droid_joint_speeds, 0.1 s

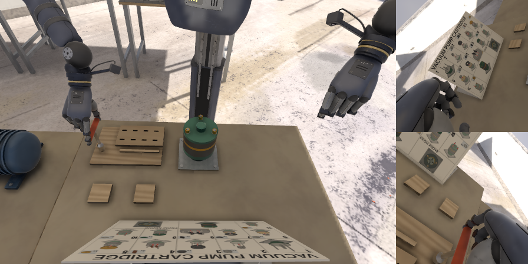R joints 86 63 -121 115 31 -39 71, 489 -254 963, -1 0 -100, 97 25 -1, 60, tips 15 -5 125, 15 96 125, 6 44 65, -10 41 58, -21 41 52. L joints 39 102 -44 125 93 -43 3, 418 370 1150, 1 -1 -100, -91 42 -1, 15, tips 17 -26 106, 17 -68 108, 7 -44 74, -10 -40 66, -21 -39 59. Torso joints 839. Base. Camera 865 143 1490, -65 -11 -75, -23 97 6

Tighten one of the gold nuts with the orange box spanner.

[0.00, 0.00, 0.00, 0.00, 0.00, 0.00, 0.00, 0.54, 0.000, 0.000, 0.000, 0.000, 0.000, 0.000, 0.000, 0.010, -0.015, -0.010, 0.008, -0.004, 0.000, 0.000, 0.000, 0.00, 0.00, 0.00, 0.00, 0.00, 0.00, 0.00, 0.84, 0.000, 0.000, 0.000, 0.000, 0.000, 0.000, 0.000, 0.000, 0.000, 0.000, 0.000, 0.000, 0.000, 0.000, 0.000, 0.000, 0.000, 0.000, 0.00]
